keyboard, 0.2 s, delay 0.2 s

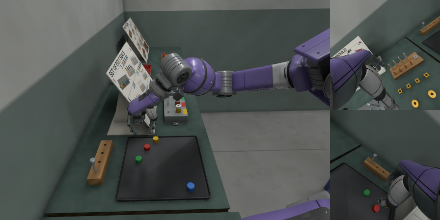R -76 398 502, 0 100 0, -100 0 -8, 17, tips 15 24 124, 15 70 125, 6 43 74, -10 40 66. L 98 284 89, 0 100 0, 100 0 1, 96, tips 15 12 123, 21 -106 124, 4 -106 125, -13 -107 122. Base. Camera 516, -1 54 84, 100 1 0

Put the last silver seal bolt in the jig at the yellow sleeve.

R> a40 f1 s25 q1
